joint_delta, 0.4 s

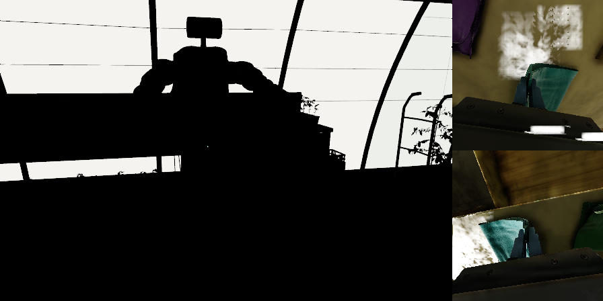R joints 60 28 -75 100 59 -103 67, 735 -55 871, 1 -18 -98, -1 98 -18, 8. L joints 74 10 -86 54 84 -75 -137, 982 -51 871, 0 -18 -98, 1 -98 18, 7. Torso joints 755. Base. Camera 2050 -315 1282, -95 22 -23, 22 97 1

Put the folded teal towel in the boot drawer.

R523529533537554498502498 L541485492511497446533499 B500500500
